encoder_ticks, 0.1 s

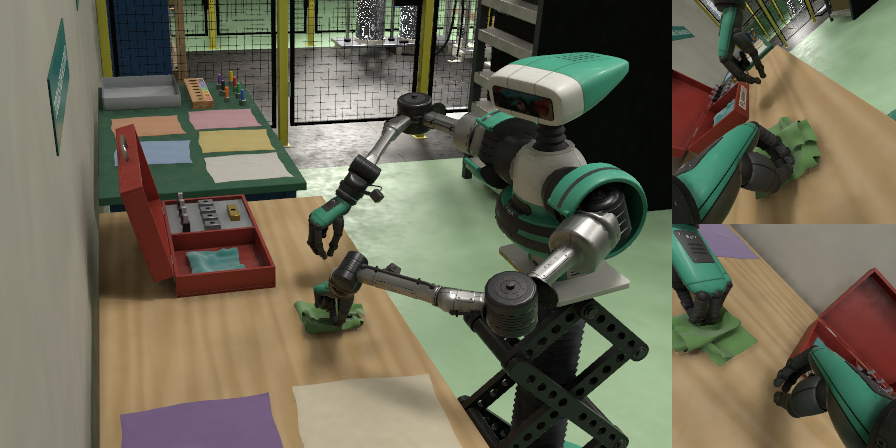R joints 110 70 -111 123 -122 55 -124, 497 -214 88, 0 0 -100, 99 16 0, 3, tips 14 37 125, 24 56 125, 6 56 126, -10 41 66, -22 39 60. L joints 74 29 -75 80 99 -60 -49, 525 -4 21, 0 -6 -100, -1 100 -6, 0, tips 15 -43 122, 23 -52 124, 6 -52 124, -10 -40 60, -21 -40 54. Torso joints 229. Base. Camera 978 1469 951, -26 -87 -41, -96 28 2
3300,2839,788,3449,658,2678,635,3,14,37,125,24,56,125,6,56,126,-10,41,66,-22,39,60,2895,2381,1193,2958,3175,1367,1487,0,15,-43,122,23,-52,124,6,-52,124,-10,-40,60,-21,-40,54,229,0,0,2048

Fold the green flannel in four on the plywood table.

3300,2839,788,3448,658,2678,635,3,15,38,125,24,56,125,6,56,126,-10,41,66,-21,39,60,2893,2380,1192,2956,3174,1368,1485,0,15,-42,123,23,-51,124,6,-53,124,-11,-41,59,-21,-41,52,229,0,0,2048
